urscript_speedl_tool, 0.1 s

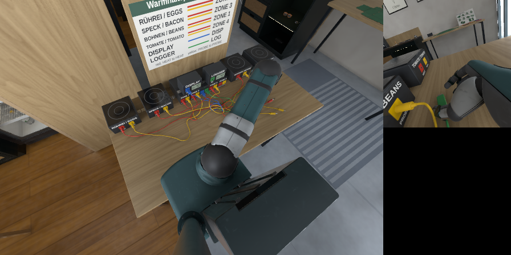R 445 757 771, -14 50 85, 99 0 16, 28, tips 15 17 124, 16 77 126, 7 44 74. Base. Head -31 62. Camera 1579, 0 88 47, 100 0 0

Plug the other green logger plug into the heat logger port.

speedl(in_tool([-0.031, -0.003, 0.035, 0.08, 0.01, -0.04]), a=5)
rq_move(179)
set_thumb([0.000, 0.000, 0.000])
set_index([0.000, 0.000, 0.000])
set_middle([0.000, 0.000, 0.000])
set_base([0.000, 0.000, 0.00])
set_head([0.00, 0.00])
